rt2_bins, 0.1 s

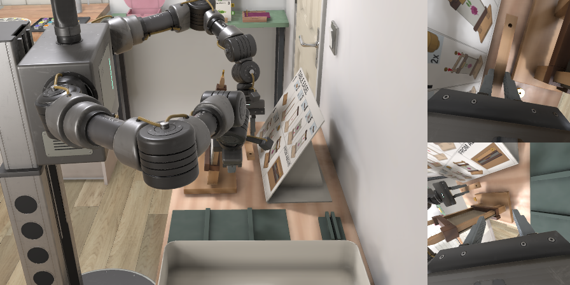R 453 -168 169, 4 64 -76, -5 -76 -65, 60. L 533 138 63, -1 -35 -94, -100 2 1, 22. Base. Camera 349 -1348 840, 4 88 -47, 100 -7 -3

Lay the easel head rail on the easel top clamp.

0 128 128 128 128 128 128 117 131 122 145 128 130 126 255 128 128 128
